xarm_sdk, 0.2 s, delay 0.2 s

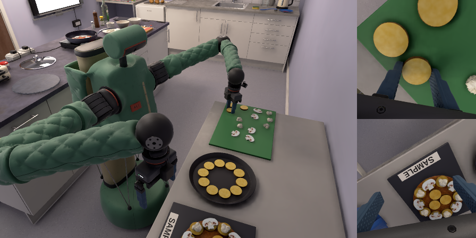R 643 -491 224, 0 0 -100, 8 100 0, 110. L 555 312 24, 0 0 -100, 80 -60 -1, 43. Camera 921 -825 775, -44 69 -58, 84 54 1
right.set_servo_cartesian([642.6, -491.3, 223.6, -180.0, -0.2, 175.2])
right.set_gripper_position(850)
left.set_servo_cartesian([555.0, 311.9, 23.5, -179.7, 0.1, 53.1])
left.set_gripper_position(332)

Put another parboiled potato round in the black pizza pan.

right.set_servo_cartesian([642.5, -491.1, 223.8, -180.0, -0.2, 175.2])
left.set_servo_cartesian([560.9, 297.7, 53.1, -179.8, 0.1, 53.1])
left.set_gripper_position(313)
